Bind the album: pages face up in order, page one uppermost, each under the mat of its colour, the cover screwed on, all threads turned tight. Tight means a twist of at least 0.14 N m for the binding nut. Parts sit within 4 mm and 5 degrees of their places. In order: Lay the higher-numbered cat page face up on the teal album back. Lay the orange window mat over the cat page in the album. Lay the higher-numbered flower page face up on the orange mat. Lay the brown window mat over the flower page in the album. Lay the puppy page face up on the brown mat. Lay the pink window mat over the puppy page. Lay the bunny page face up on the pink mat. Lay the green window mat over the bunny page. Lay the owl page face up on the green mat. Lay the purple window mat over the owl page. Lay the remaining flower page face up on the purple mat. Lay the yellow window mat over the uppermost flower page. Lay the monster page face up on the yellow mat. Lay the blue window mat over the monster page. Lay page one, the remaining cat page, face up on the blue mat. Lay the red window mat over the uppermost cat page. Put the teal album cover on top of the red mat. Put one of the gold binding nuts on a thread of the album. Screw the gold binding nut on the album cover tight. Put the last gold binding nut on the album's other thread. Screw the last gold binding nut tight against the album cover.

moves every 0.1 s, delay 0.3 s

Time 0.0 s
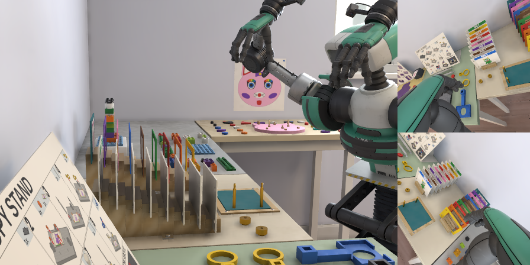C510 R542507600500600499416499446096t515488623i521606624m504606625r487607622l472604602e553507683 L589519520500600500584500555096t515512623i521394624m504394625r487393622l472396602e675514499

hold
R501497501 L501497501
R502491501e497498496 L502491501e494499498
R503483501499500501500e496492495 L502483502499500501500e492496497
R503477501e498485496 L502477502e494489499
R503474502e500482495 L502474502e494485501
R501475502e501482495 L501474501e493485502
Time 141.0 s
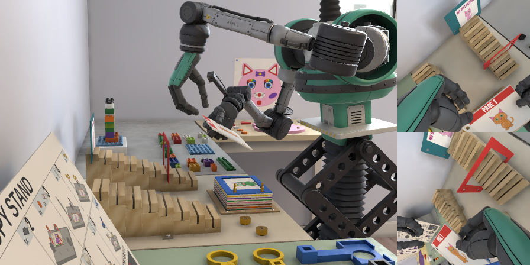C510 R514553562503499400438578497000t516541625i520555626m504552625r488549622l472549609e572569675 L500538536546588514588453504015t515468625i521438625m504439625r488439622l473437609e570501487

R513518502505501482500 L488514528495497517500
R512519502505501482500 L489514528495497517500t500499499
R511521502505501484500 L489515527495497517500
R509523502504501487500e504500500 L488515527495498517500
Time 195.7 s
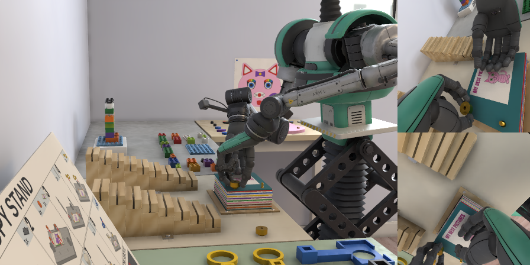C510 R525576552502535406494594535014t515532624i521561625m504562625r487562621l472564610e565569655 L526582527500600499586500449020t515469624i524435625m506434625r490460565l479461559e614502477

L499499500499502500500t501481494i499510497m499512496r500500497
L499499500499513499500t501484495i499508498m500510497r500500497l500500498
L499500500500525499500t500483494m500510496r500500497l500500498
Rm499507502 L499500499500532500500l500500498
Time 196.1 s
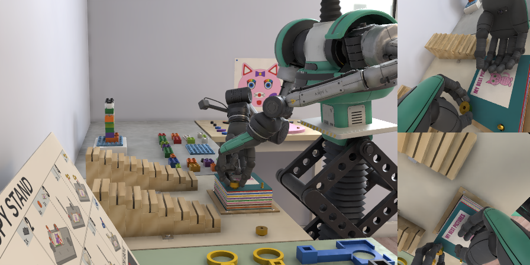C510 R525576552502535406494594535014t515532624i521561625m504562625r487562621l472564610e565569655 L526582527499600499586500449017t516467623i523436625m506435625r490460561l479460555e614502477

L500500499500539500500r500499497l500499498
L499500500500546500500t500480492i499510497m500511495l500499498e468504500
Rm500506501 L499499500500551500500t501476490i499512496m500513494
L499499500500552500500t501474489m500513494r499499499l500499499
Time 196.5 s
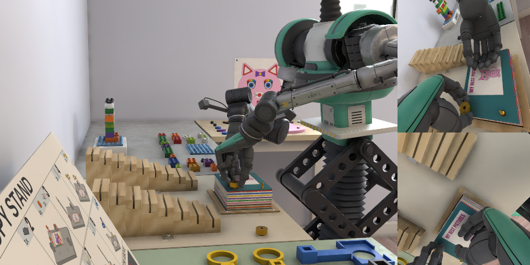C510 R524576552501535406494594535015t515532624i521561625m504562626r487562621l472564610e565569655 L526582527500600499556499417017t516468623i523436625m506435625r490460558l479460553e609503477

Rm500505501 L499499500500553499500
L499499501500553499500t501473489i498512496m499515494r500498499l500499499e453504511
Rm500505500 L499499501499553500500
L499499501499553500500
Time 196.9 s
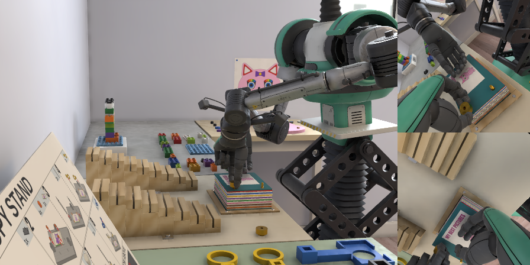C510 R524577552502535406494593535014t515532624i521561625m504562626r487562621l472564610e565569655 L525582526499600499484499401017t515468623i524437624m506436625r490458556l478459551e591506479

L499499501499552499500e462501517
L499499501499552499500
Rm500507501 L500499501499553500500
L500499502498553500500e476496515
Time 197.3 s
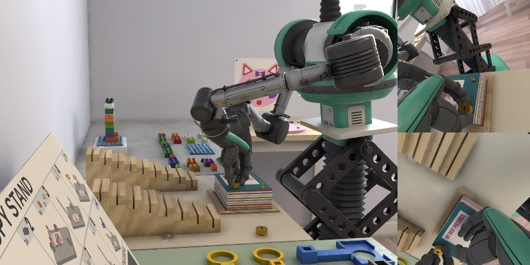C510 R524577552502535406494593535014t515532624i521561625m504561625r487562621l472564610e565569655 L525582526499600500419500441016t516468624i523438624m505437625r490457556l478458551e574507485

Rm500508502 L500499502498553500500
L500500501498552500500t500474490i499510497m500512495
L501499501499535499500t500488497i500505499m500506498
L501499501499511499500t500501500i499500500m500500501
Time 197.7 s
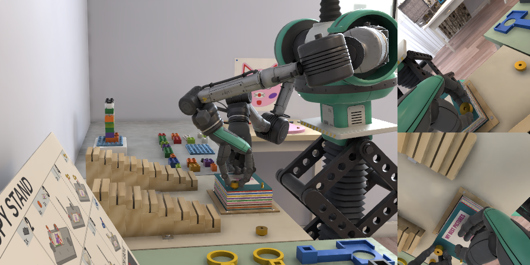C510 R524577552502535406494593535014t515532624i521561625m504561625r487562621l472564610e565568655 L525582527499600500401499515016t516468624i523438625m505437625r490457556l478458550e564506491

L501500500500485500500t500501500i499499500m500499500e501498499
L501500500500463501500t499501499i500498499m500498499
L500500499500451501500t500501499i500498499m500497499
L500501499500449500500t500503500i500496500m500496500
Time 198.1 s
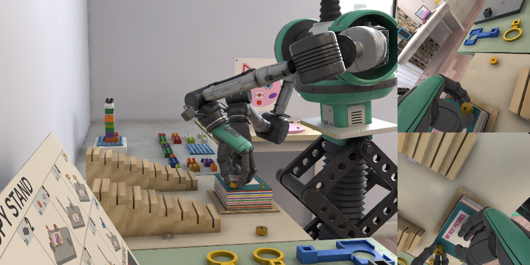C510 R525576552502535406494594535014t515532624i521561625m504562626r487562621l472564610e565569655 L525582527500600500406500535020t516471624i523436625m505436626r490457556l478458550e562505492

L500500499500449500500t500505501i500494501r500502504l500501503e523502486
L501500499500449501500i500496501m501497501r500501504
L501500499501448501500t499502500r500502507l501502506
L501501499501448501500l500501503e537497483
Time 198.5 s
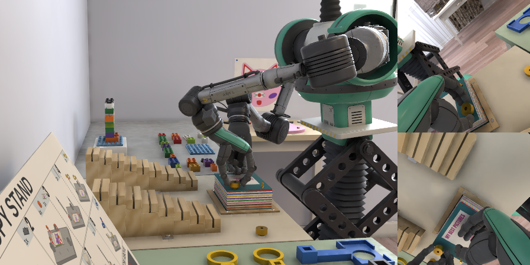C510 R525576552502535406494594535014t515532624i521561625m504562626r487562621l472564610e565568655 L525582527500600499407500463028t516474624i523432625m505432625r490458557l478459551e569507487

L500501499501449500500r499500503
L500500500501449500500i501500500r500500502l500500502
Rm499507501 L501500500500449501500r500500502
L501501500500449501500
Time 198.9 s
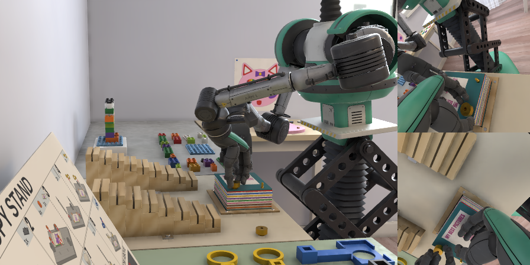C510 R525576552502535406494594535014t515532624i521561625m504562625r487562621l472564610e565569655 L525582527500600499459499409031t515476624i523430625m506430626r490459563l478460556e584506480

L501501501500450501500r500500502l501500502
L501500501500452501500
Rm500507501 L500500501500456501500t500495500i500505500m500506499
L500500501500461501500t500490500i500510500
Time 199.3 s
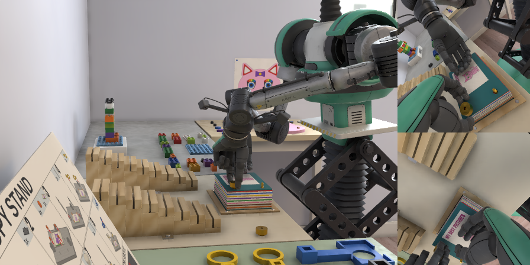C510 R524576552502535406494594535014t515532624i521561625m504562625r487562621l472564610e565568655 L526582527501600499533499406031t515476624i524430625m506430626r490459565l478461558e603504477

L500500501500465501500i500507500m500505500
L500500501501473501500t500496500i500505500m500499500
L500500500501486501500t501497499i499503499m500503499r500500499
L499500500500496500500t503485495i498508497m500509496r500500497l500500498
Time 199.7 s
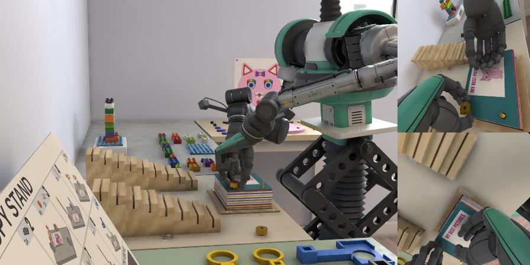C510 R524576552502535406494594535014t515532624i521561625m504561625r487562621l472564610e565568655 L526582527500600499580499440020t514470624i525437626m506434626r490459566l479461559e613502477

Lt504475490i497513495m499514494
Lt504481493i498510497m499511496r500500497l501500497
Rm500508501 L500500500500507500500t503479492i498511496m499511496r500500497
L500500499500520500500m500511496r500500497l501500498
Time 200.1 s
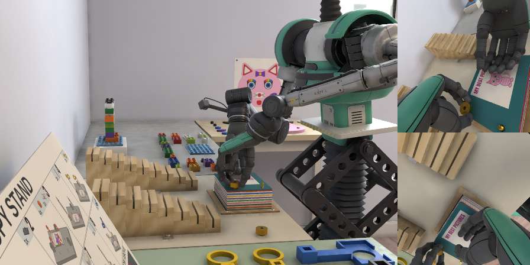C510 R525576552502535406494594535014t515532624i521561625m504561625r487562621l472564610e565569655 L526582527500600499587500451017t514468624i524438625m506435625r490459564l479460558e614502477

L500500499500529500500t502479492i498512496r500500497l500500498
L500500500500535499500t502477491i497513495m500512495r500500497l500500498
L500500500500543500500t502476490i497514495m500513494l500500498
Rm499508502 L499499500500549500500t502474489i497515495m500514494r500499497l500499498e464505501
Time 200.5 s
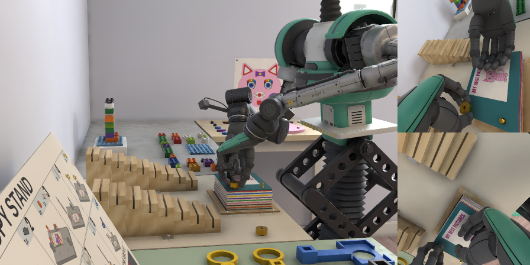C510 R525576552502535406494594535014t515532624i521561625m504561625r487562621l472564610e565568655 L526582527500600499572500431016t516468624i524438625m505435625r490460561l479460555e612502477

L499499500500551500500t502473489l500499498
L499499500500552500500
L499499500500553500500r499499499l500499499e455503509
L499499500499553500500t502472488
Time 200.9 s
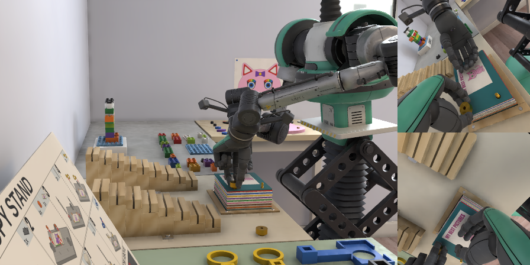C510 R524576552501535406494593535014t515532624i521561625m504562625r487562621l472564610e565569655 L526582526500600499512499401016t516468624i524438625m505436624r491459557l479460552e598505477

Rm500507501 L499499501499552500500
L499499501499552500500r500499499
L500499501499553500500e465501517
L500499501498553500500
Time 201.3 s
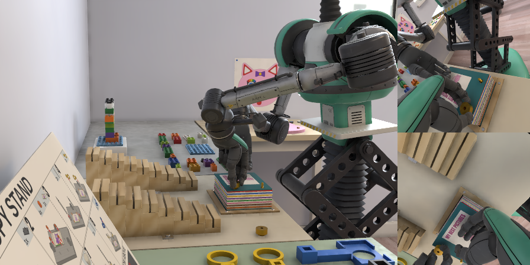C510 R524576552502535406494593535014t515532624i521561625m504562626r487562621l472564610e565569655 L525582526499600500439500420016t516468624i524439625m505437624r490458557l478459551e580507482

L500499501498552500500e473497516
L500499501499552499500
Rm500507501 L500499501499552499500
L500499501499545500500t500481493i499509497m501508497e490495507
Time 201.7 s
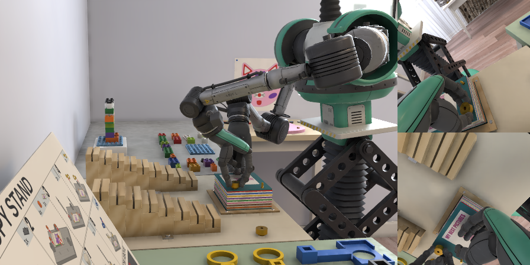C510 R524576552502535406494594535014t515532624i521561625m504562625r487562621l472564610e565568655 L525582527499600500401499486016t516468624i524439625m505437624r490457556l478459551e567507489

Lt500495499i500502500m500502500
L501499500499498501500t500501500i500499500m500499500
L501500500500473501500t500501500i499499500
L501500500500456500500t500501499i499498499m500498499e510503493
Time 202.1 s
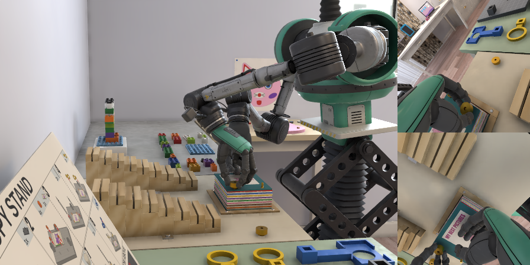C510 R524576552502535406494594535014t515532624i521561625m504562625r487562621l472564610e565568655 L525582527500600500410500543017t516469624i524438626m505436625r490457556l478459551e562505492

L500500499500450500500t500501500i499498500m500497500
L499500499501449501500t500504500i500494500m500494501r500501502l500501502
L500501499501448501500m501496501r500503503l500501504
Rm500506501 L500500499501448501500r500502506l500501503e530499483
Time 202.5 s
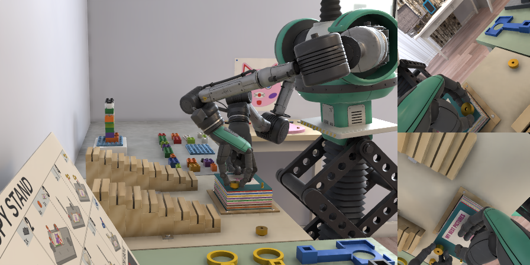C510 R524576552502535406494594535014t515532624i521561625m504562625r487562621l472564610e565568655 L525582527500600499400500490023t516473624i523436625m505434624r490457556l478459551e566506490

L500500500501449501500r500501504l501501505
L500500500500449500500
L499500499500448500500r500500502l501501504
L500501499501448501500r500500502l500500502
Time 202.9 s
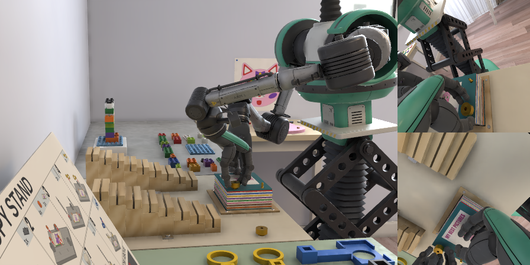C510 R525576552502535406494594535014t515532624i521561625m504561625r487562621l472564610e565569655 L525582527500600499435499424031t515476624i524431625m506431625r490460561l478460556e578507483

L500500499501448501500r500500502
L500500499500449501500r500500502l500500501
Rm499507501 L500500500500451501500r500500502
L500501500500453501500t500497500i500503500m500503500
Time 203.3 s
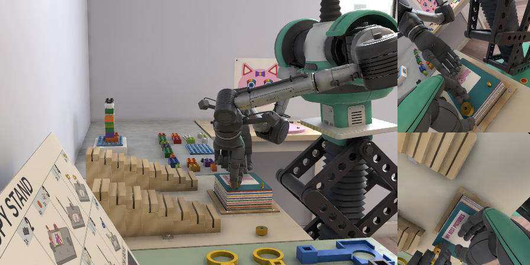C510 R525576552502535406494594535014t515532624i521561625m504561625r487562621l472564610e565569655 L525582527501600499505499400031t515477624i524431625m506431625r490460564l479461559e596506478

L500501499500458501500t500491500i500505500m500505500
L500500500500463501500t500490500i500505500m500505500
L500499500500467501500t500495500i500505500m500505500
L500499500501479501500t500500499i500501500m500501500
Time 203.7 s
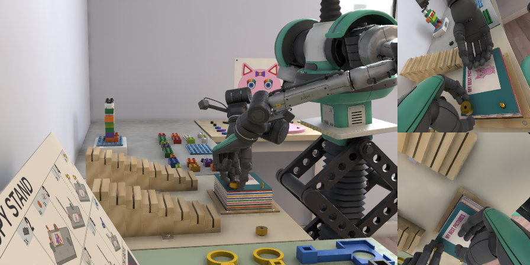C510 R524576552502535406494594535014t515532624i521561625m504561625r487562621l472564610e565569655 L525582526501600499567498426026t515473624i524433625m506433625r490460566l479461560e610503477

Lt501489496i499506498m500506497r500499499l500500499
Rm500508502 Lt502478492i498511496m500512495r500500497l501500497
Lt503471488i498515495m499515493
Lr500500497l501500497
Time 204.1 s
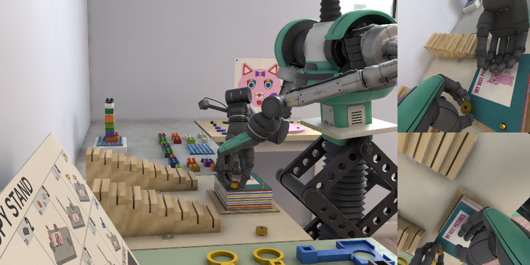C510 R524576552502535406494594535014t515532624i521561625m504561625r487562621l472564610e565569655 L525582526500600500587500450019t515469624i524435626m506435626r490460566l479461560e614502477

Li497515495m499514494r500500497l501500497
Rm500507501 L499500500500507500500r500500497
L499500500499521500500r500500497l500500498
L499500500499531500500i497516494r500500497l500500498
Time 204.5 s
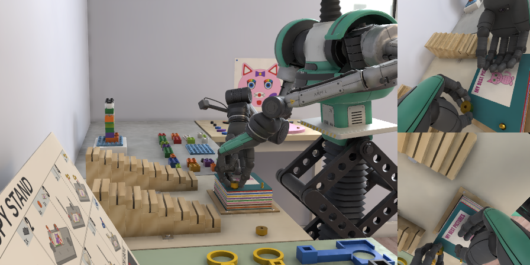C510 R525576552502535406494594535014t515532624i521561625m504562626r487562621l472564610e565569655 L526582526500600500587500450016t516467623i525436625m505437625r490460562l479461556e614502477

L498499500500537499500
L498499501500541500500r500499498l500499498e473502499
L499499501500543500500
L499499501500544500500
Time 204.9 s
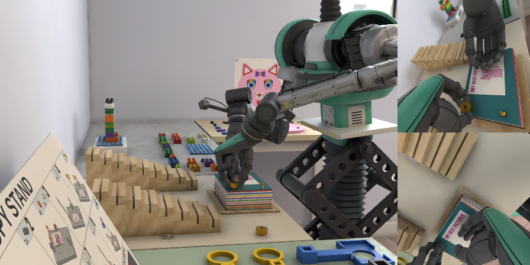C510 R525576552502535406494594535014t515532624i521561625m504562626r487562621l472564610e565569655 L525582526500600499561499421016t516467623i523436625m505438625r491460558l479461553e609503477

Rm499507500 L499499502500544500500r499499499l500499499
L499498502500543500500
Rm500507501 L499498502500540499500
L500499502499536499500t501472489r500498499l500499499
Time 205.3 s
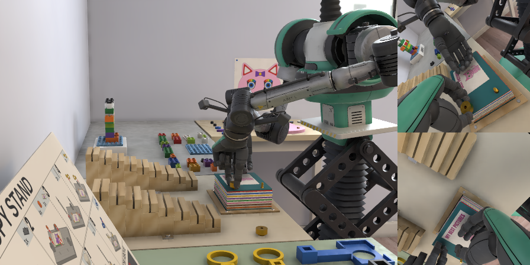C510 R524576552502535406494594535014t515532624i521561625m504562625r487562621l472564610e565569655 L525582526499600499501499400016t516468624i523436625m505438625r490459557l479459552e595505478

L500499502499533500500e472500509
L500499502499532500500
L501499501499533499500
L501499501499533499500t498471488m501510495
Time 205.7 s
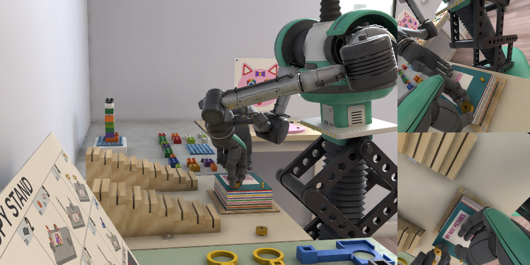C510 R524576552502535406494593535014t515532624i521561625m504562625r487562621l472564610e565569655 L524582527499600500450499414016t517468624i523436625m504439625r490457556l478458551e582507481

L501499501499533499500t496472488
L502498501499531500500e481498510
L501498500499521500500t492472488
L501499500t490472488m501509496
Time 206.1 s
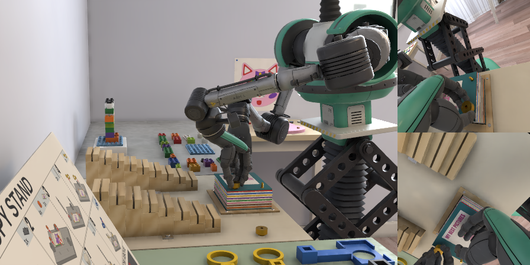C510 R524576552502535406494594535014t515532624i521561625m504562625r487562621l472564610e565569655 L524582527500600500416500446015t522468624i522436625m505440624r490457556l478458550e572508486

hold
Rm499507502 Lt488472488i499516495
Lt493477491i499512496m500507497
L501499499t495491498i500505499m500503499
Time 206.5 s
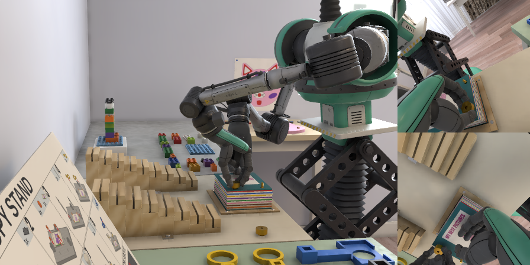C510 R524576552502535406494594535014t515532624i521561625m504562625r487562621l472564610e565569655 L525582527500600500407500462015t523468624i522436625m505440624r490457556l478458550e569507487

L501499498500499500500t501500500i500499500m499500500
Rm500506501 L501500497500497500500t500501500i500499500m500499500
L501500498499497500500t500501500i499498500m500498500
L500500499499498500500t500502500i499497500m501498500
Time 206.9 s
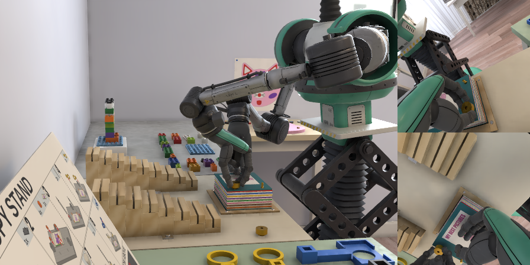C510 R524576552502535406494594535014t515532624i521561625m504562626r487562621l472564610e565569655 L525582527500600500408500462017t522470625i523436625m505439625r490457556l478458550e570507487

L500500499500499500500t499506500i500494500m500495500r500500501l500500501
Lt496508500i501493500m501490500r500502504l500502504
Rm500506500 Lt495506500i501496500r500501504l501503504
Lt495503500i501499500m501496500r500502506l500501503
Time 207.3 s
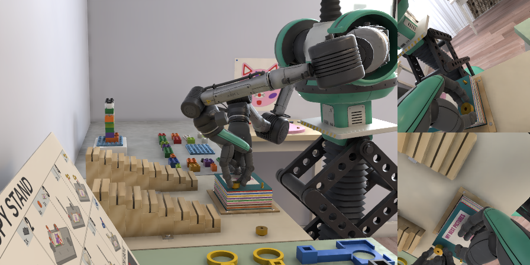C510 R524576552502535406494594535014t515532624i521561625m504562626r487562621l472564610e565569655 L525582527500600499409499458024t523472625i522432625m505435625r490457556l478458551e570507487

Lt496501500l501502503
Lr500500504l501501503
L500501500r500500502l501501503
Lr500500502
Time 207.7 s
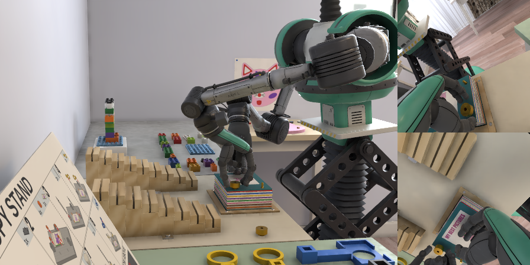C510 R525576552502535406494594535014t515532624i521561625m504561625r487562621l472564610e565569655 L525582527500600499409500458035t517478625i523428625m506428625r490460562l478461555e571507487

Lr500500502
Rm500508502 Ll500500501
Lr500500501
L499500499500497500500l500499501
Rm499507502 L499500499500490500500
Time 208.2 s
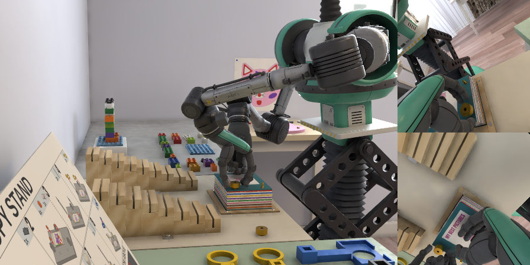C510 R525576552502535406494594535014t515532624i521561625m504561625r487562621l472564610e565569655 L525582527500600499409500458036t516479625i523428625m506428625r490459566l479462559e571507487

L499500499500485500500
L499500500500483500500
L499500499500483500500
Rm500506500 L499500499501483500500
L500500499501477500500e517496492
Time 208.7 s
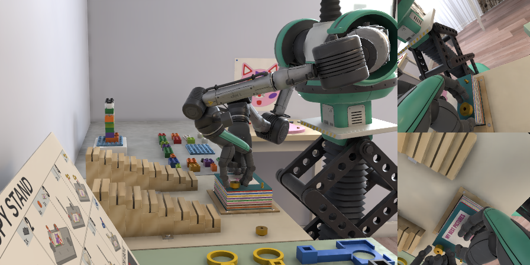C510 R524576552502535406494594535014t515532624i521561625m504562626r487562621l472564610e565569655 L525582526500600499417499445036t516479625i523428625m506428625r490459566l479461559e574507485

L501500500500463500500
L500500500500453501500
L500500500501450501500
L501496500501458500500
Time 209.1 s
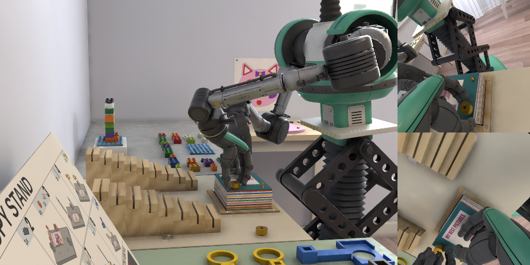C510 R524576552502535406494594535014t515532624i521561625m504561625r487562621l472564610e565568655 L525582526500600499439499421036t516479625i523428625m506428625r490459566l479461559e581506482

L500488500501478500500
L501480497500491501500
L503475490500492501500
L506477483500487500500
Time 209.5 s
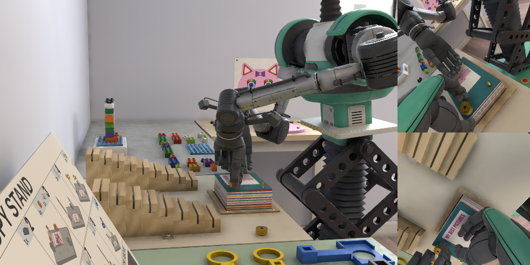C510 R525576552502535406494594535014t515532624i521561625m504561625r487562621l472564610e565569655 L525581526500600499499499400036t516479625i523428625m506428625r490459566l479461559e596505478

Rm500508502 L507487479501484500500
L507496478501483500500
L507499478500483500500
L506500478500483500500
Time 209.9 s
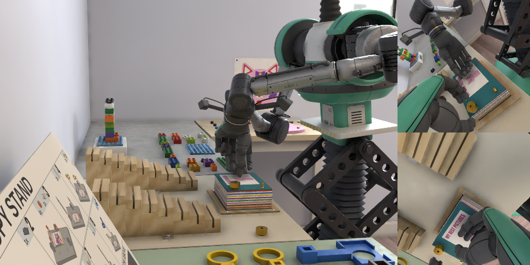C510 R524576552502535406494594535014t515532624i521561625m504561625r487562621l472564610e565568655 L527571521499600499515499401036t516479625i523428625m506428625r490459566l479461559e606502477

L506501478500483500500
Rm499507501 L507501478500483499500
L507500478500483499500
L507500478500483500500e523498504
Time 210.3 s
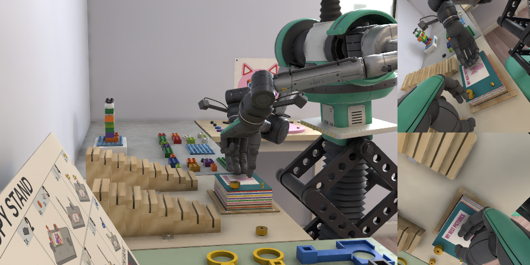C510 R525576552502535406494594535014t515532624i521561625m504562626r487562621l472564610e565569655 L530571512499600500540500408036t516479625i523428625m506428625r490459566l479461559e617500477

L507500478500483500500e522499505
Rm500507501 L507500478500482500500e522498506
L507500478500482500500e519497506
L507503479500483500500
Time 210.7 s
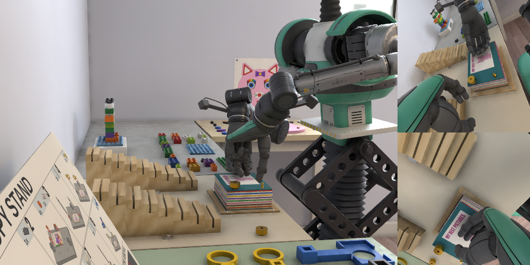C510 R524576552502535406494594535014t515532624i521561625m504562626r487562621l472564610e565569655 L533571502500600499562500421036t516479625i523428625m506428625r490459566l479461559e626499479

L506508478500483500500
Rm500506501 L505518481500485500500
L503532488500491500500
L501538495500496500500
